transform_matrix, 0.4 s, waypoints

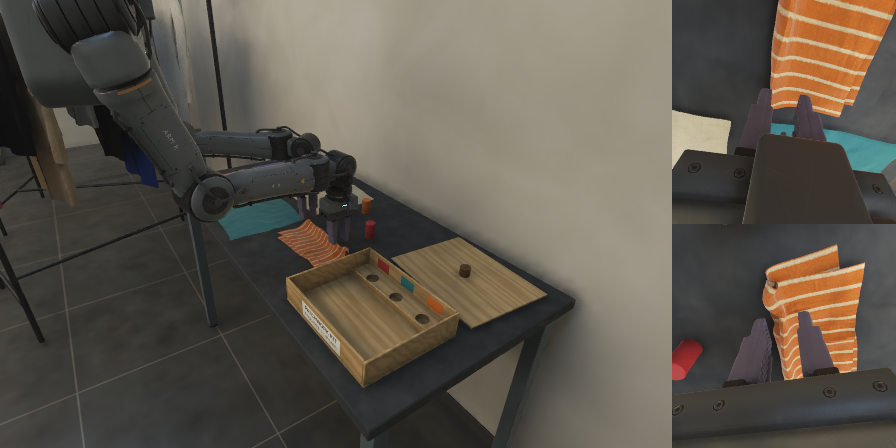R 491 -65 824, 0 0 -100, -98 -22 0, 29. L 455 101 824, 0 0 -100, -98 -22 0, 25. Base. Camera 136 -971 1402, 31 82 -48, 93 -36 1
right matrix: 0.218 -0.976 0.002 0.491 -0.976 -0.218 0.002 -0.065 -0.002 -0.002 -1.000 0.824; gripper: 0.029
left matrix: 0.219 -0.976 -0.001 0.455 -0.976 -0.219 0.001 0.101 -0.001 0.001 -1.000 0.824; gripper: 0.025
base: 0.000 0.000 0.000

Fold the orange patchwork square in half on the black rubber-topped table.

right matrix: 0.217 -0.976 -0.001 0.464 -0.976 -0.217 0.000 -0.071 0.000 0.001 -1.000 0.835; gripper: 0.044
left matrix: 0.220 -0.975 -0.006 0.427 -0.975 -0.220 0.002 0.095 -0.003 0.005 -1.000 0.835; gripper: 0.043
